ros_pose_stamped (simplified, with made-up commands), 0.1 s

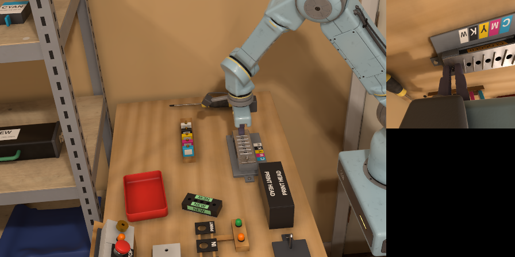R 449 -153 908, -1 -1 -100, 4 100 -1, 7. Base. Camera 592 1047 1755, -1 -82 -57, -100 5 -7
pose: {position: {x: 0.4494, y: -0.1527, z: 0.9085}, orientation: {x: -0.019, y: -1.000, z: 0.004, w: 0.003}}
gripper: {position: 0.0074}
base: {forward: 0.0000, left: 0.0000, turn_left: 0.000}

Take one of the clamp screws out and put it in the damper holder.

pose: {position: {x: 0.4505, y: -0.1528, z: 0.9085}, orientation: {x: 0.136, y: -0.991, z: 0.004, w: 0.004}}
gripper: {position: 0.0002}
base: {forward: 0.0000, left: 0.0001, turn_left: 0.000}
